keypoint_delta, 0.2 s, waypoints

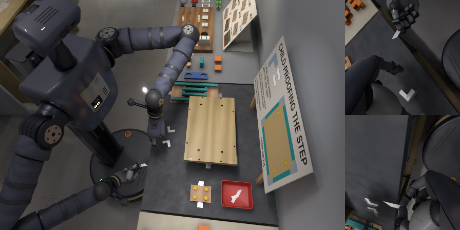R -217 975 353, 59 0 81, 0 100 0, 0, tips 18 40 106, 19 51 108, 6 45 63, -10 43 56, -22 42 51. L -141 912 486, 7 93 36, 18 -36 91, 96, tips 21 10 124, 23 -102 126, 6 -107 125, -10 -40 67, -22 -39 62. Base. Camera 1035, -6 85 53, 100 7 0

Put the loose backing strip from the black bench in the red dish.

R508499497496500503498500502t502515490i503484488m500500500r500500500l501499500 L503501498492502497502499504t494491500i500506500m500509500r500500499l501500499 B500500500
